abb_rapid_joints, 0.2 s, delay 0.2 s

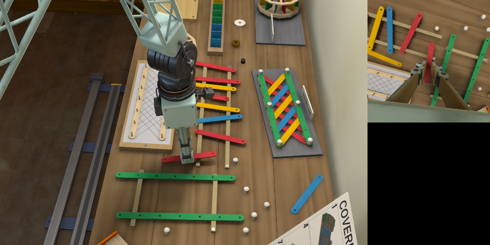R joints -48 39 122 -13 15 52, 488 484 43, 9 2 -100, 15 -99 0, 17. Torso joints 154. Camera 554 -377 1079, -6 68 -73, 100 8 0
MoveAbsJ [-48.3,39.0,121.8,-12.8,15.2,51.7], vmax, fine, tool0;
g_MoveTo 17.4;
Set_torso [154.4];

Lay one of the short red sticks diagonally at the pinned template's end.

MoveAbsJ [-50.1,35.6,120.1,-7.8,21.7,63.0], vmax, fine, tool0;
g_MoveTo 15.6;
